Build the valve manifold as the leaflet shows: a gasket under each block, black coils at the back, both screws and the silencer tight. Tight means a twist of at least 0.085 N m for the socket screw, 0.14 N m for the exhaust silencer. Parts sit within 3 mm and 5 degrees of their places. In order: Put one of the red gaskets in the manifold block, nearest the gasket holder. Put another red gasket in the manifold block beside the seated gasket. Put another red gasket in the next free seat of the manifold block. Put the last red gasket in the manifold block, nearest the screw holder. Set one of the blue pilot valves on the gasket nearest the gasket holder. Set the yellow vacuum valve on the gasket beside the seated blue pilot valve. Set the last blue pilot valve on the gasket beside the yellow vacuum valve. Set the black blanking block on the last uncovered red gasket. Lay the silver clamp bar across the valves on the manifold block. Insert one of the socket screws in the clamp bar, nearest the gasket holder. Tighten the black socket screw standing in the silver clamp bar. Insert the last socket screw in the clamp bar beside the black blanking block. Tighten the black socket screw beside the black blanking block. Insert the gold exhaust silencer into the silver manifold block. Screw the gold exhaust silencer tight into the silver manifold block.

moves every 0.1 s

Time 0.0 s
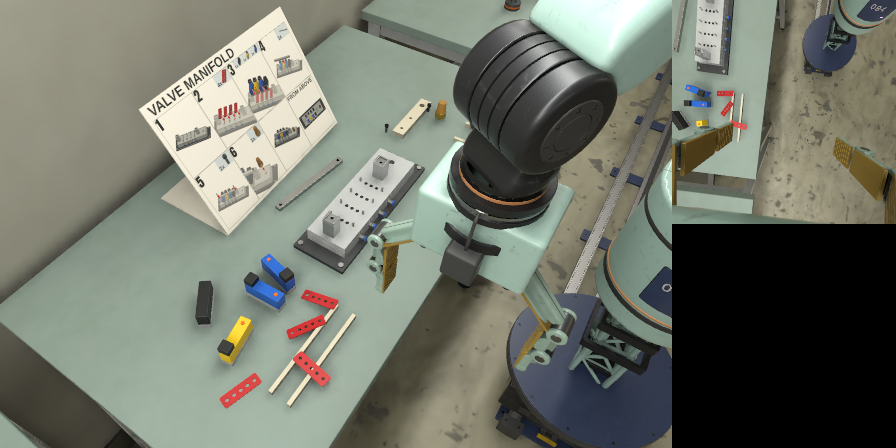C551 R535644325500600500582500442176e623493367

R500500500500500500460
R497502500500497500460
R492506501499492501460
R483512503498483501460
R475517504496474501460
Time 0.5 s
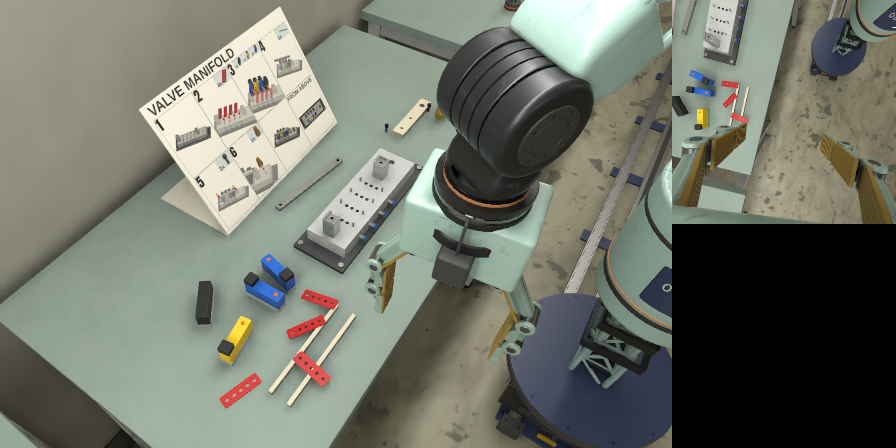C551 R530647326499600498591500457132e620494367

R468522505495469502460
R467523505495468502460
R468522506495468501460
R467522505494468501460
R468523505494468501460
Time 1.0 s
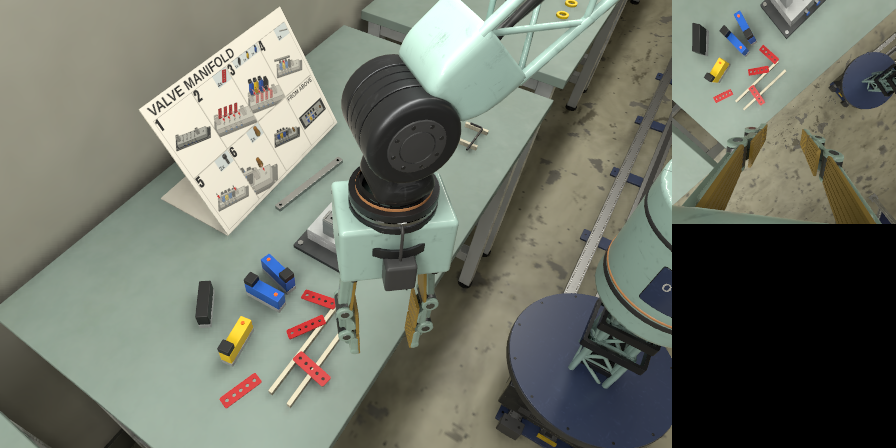C551 R513659329503599489599498515060e603504369

R471522505494467500465
R473523504494466499500
R476525504495465499500
R479526503495465498500
R480535503497476499500
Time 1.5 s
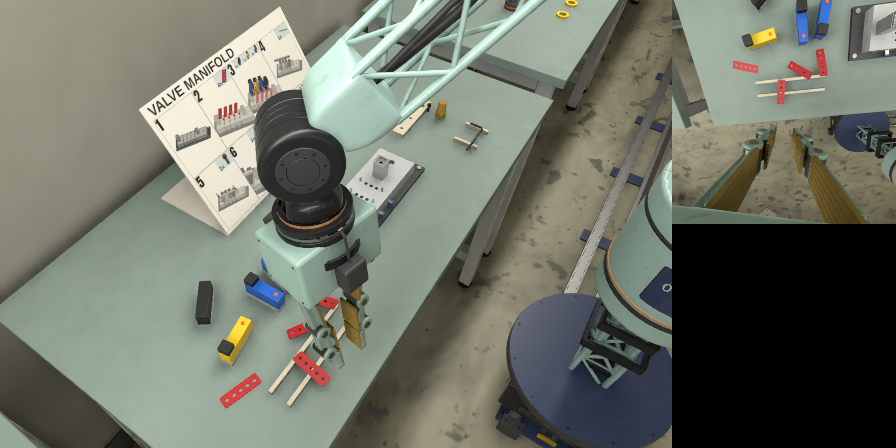C551 R502669331514598486575499566032e583519369

R479547504498490500500
R485552503
R490547501
R497534500
R499523500
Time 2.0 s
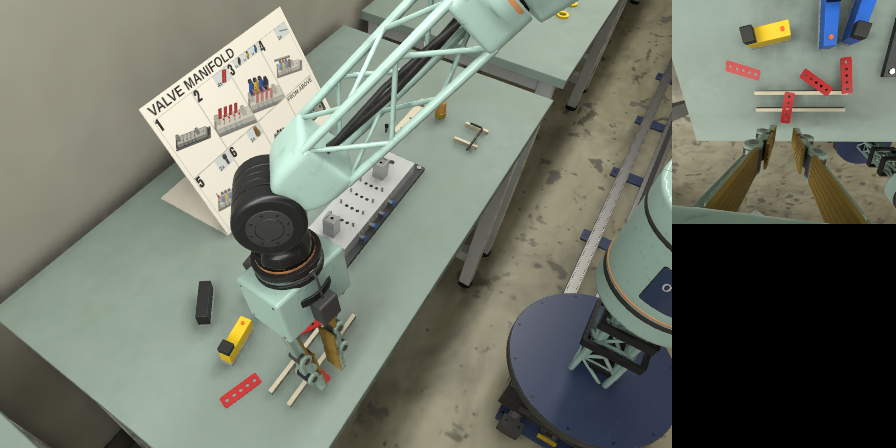C551 R495693332517597485569499573032e568534368

R501512500
hold
R500499500
hold
hold
hold
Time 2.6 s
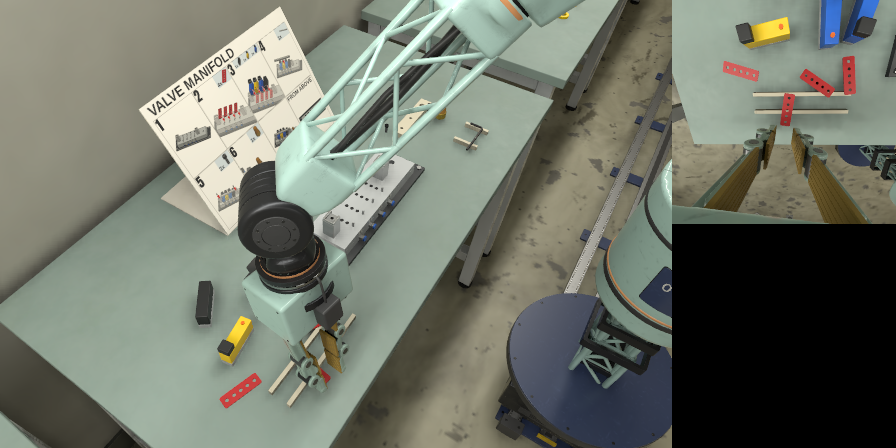C551 R495695332515598485569500572032e568535367

R501506500
R501512500500501500500
R500516500
R500516500
R500514500
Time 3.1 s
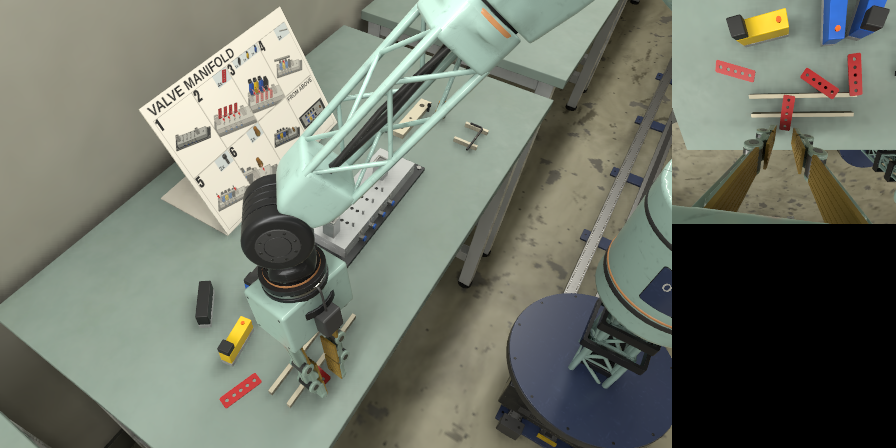C551 R495702332515598485570500572032e565538367

R500511500
R500505500
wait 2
R500500500
R500500500500500500484
hold
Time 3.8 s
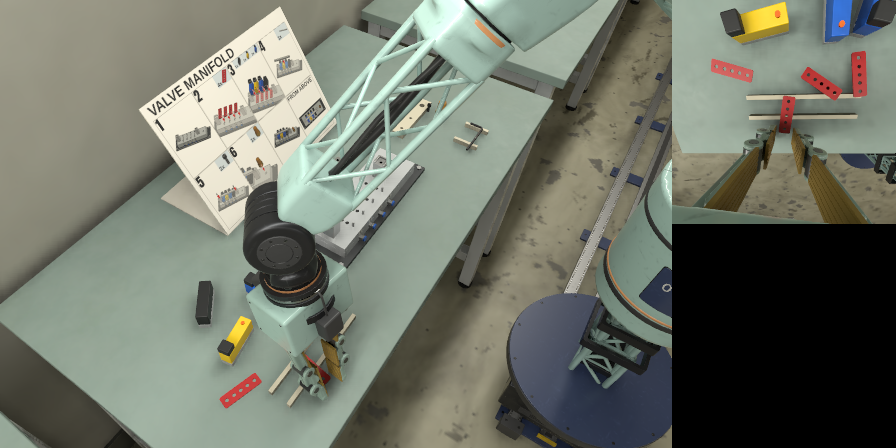C551 R495704332515598485570500572032e564539366

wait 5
R500500500500500500493
R500500500500500500504
hold
hold
hold
hold
R500492500
R500481501
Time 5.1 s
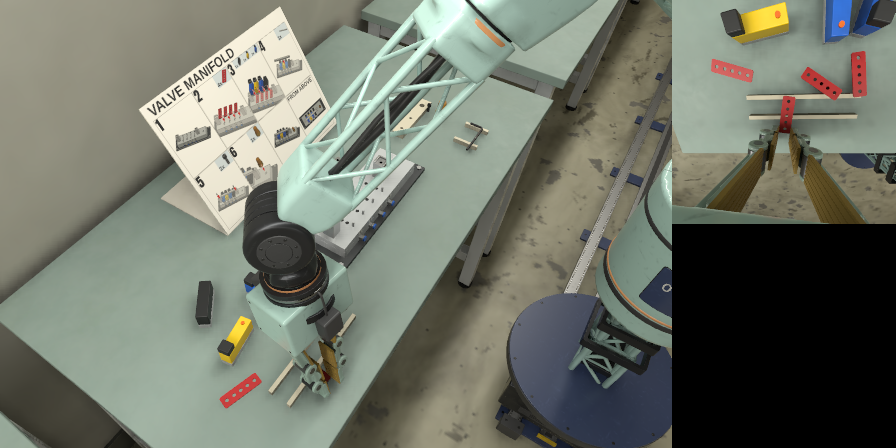C551 R495703332515598485570500572021e565539367

R502466508
R503458517
R506461533500498499500
R508471547501496499500
R510483555500496498500
